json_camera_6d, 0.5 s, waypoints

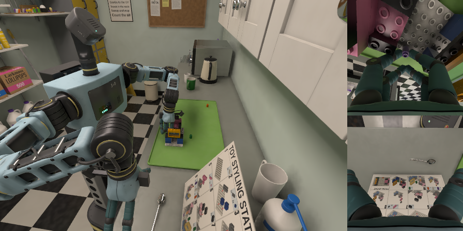R -104 222 415, 0 83 55, 12 -55 83, 112, tips 19 -95 113, 19 94 113, -19 94 113, -19 -94 113. L -47 90 943, -16 86 49, 34 52 -79, 9, tips 19 13 130, 19 -12 131, -19 -4 130, -19 6 130. Base. Camera 636, 0 -83 -55
{"right": {"position": [-0.104, 0.222, 0.415], "rotation": [-0.992, -0.064, 0.105, 0.123, -0.548, 0.828], "gripper": 0.112, "thumb": [0.019, -0.095, 0.113], "index": [0.019, 0.094, 0.113], "middle": [-0.019, 0.094, 0.113], "ring": [-0.019, -0.094, 0.113]}, "left": {"position": [-0.047, 0.090, 0.943], "rotation": [0.927, -0.038, 0.374, 0.339, 0.516, -0.787], "gripper": 0.009, "thumb": [0.019, 0.013, 0.130], "index": [0.019, -0.012, 0.131], "middle": [-0.019, -0.004, 0.130], "ring": [-0.019, 0.006, 0.130]}, "base": [0.000, 0.000, 0.000]}

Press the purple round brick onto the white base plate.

{"right": {"position": [-0.104, 0.222, 0.415], "rotation": [-0.992, -0.064, 0.105, 0.123, -0.547, 0.828], "gripper": 0.112, "thumb": [0.019, -0.095, 0.113], "index": [0.019, 0.094, 0.113], "middle": [-0.019, 0.094, 0.113], "ring": [-0.019, -0.094, 0.113]}, "left": {"position": [-0.048, 0.094, 0.946], "rotation": [0.927, -0.038, 0.374, 0.339, 0.516, -0.787], "gripper": 0.000, "thumb": [0.019, -0.004, 0.122], "index": [0.019, 0.015, 0.115], "middle": [-0.019, 0.021, 0.113], "ring": [-0.019, -0.019, 0.114]}, "base": [0.000, 0.000, 0.000]}
